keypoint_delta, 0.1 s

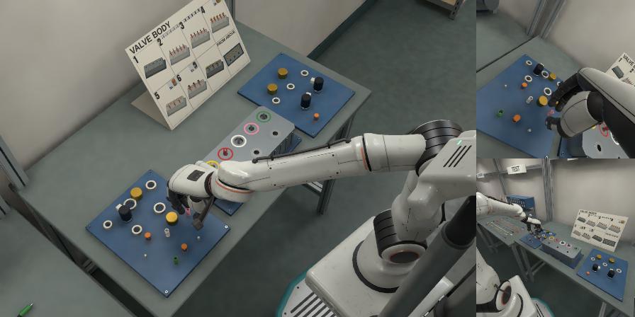R -125 1126 644, -2 100 2, -77 -3 63, 22, tips 21 44 177, 34 88 178, 9 88 177, -14 57 93, -31 55 84. Base. Camera 1224, 0 81 59, 100 0 0

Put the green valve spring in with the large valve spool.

R482510453502499497502500496t500500500i500500500m500500500r500500500l500500500 B500500500
